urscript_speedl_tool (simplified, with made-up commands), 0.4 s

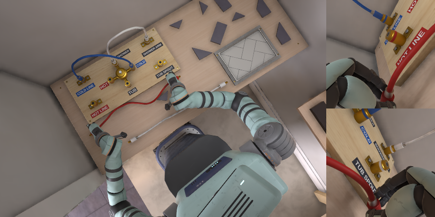R 51 1087 237, 23 95 23, -50 -9 86, 14, tips 12 25 104, 18 50 106, 3 52 105. L -315 1088 -2, -34 94 -9, 65 16 -74, 14, tips 13 -24 104, 17 -50 106, 3 -50 105. Base. Camera 1147, 0 100 9, 100 0 0

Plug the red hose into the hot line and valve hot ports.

right: speedl(in_tool([0.116, 0.061, -0.110, 0.00, 0.63, 0.09]), a=5)
right: rq_move(255)
right: set_thumb([0.001, 0.007, -0.003])
right: set_index([0.000, -0.006, -0.004])
right: set_middle([0.000, -0.002, -0.002])
left: speedl(in_tool([0.010, -0.037, -0.077, 0.01, 0.61, -0.31]), a=5)
left: rq_move(255)
left: set_thumb([0.003, -0.014, -0.005])
left: set_index([0.001, 0.008, -0.003])
left: set_middle([0.000, 0.005, -0.002])
set_base([0.000, 0.000, 0.000])
